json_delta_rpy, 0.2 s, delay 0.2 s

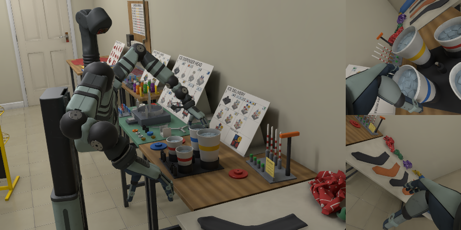R 214 -643 324, 0 0 -100, 100 0 0, 81, tips 13 -10 103, 18 89 104, 3 90 105, -11 90 102. L 507 274 145, -2 1 -100, -76 65 2, 81, tips 13 8 103, 18 -91 102, 3 -86 106, -11 -82 102. Base. Camera 186 -1502 813, 11 95 -31, 99 -13 -5

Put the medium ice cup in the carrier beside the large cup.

{"left": {"position": {"x": 0.2, "y": -0.3, "z": 10.1}, "thumb": {"thumb_x": 0.1, "thumb_y": 2.3, "thumb_z": -1.2}, "index": {"index_x": 0.3, "index_y": -2.8, "index_z": -2.3}, "middle": {"middle_x": 0.0, "middle_y": -2.8, "middle_z": -0.5}, "ring": {"ring_x": -0.2, "ring_y": -3.1, "ring_z": -0.1}}}
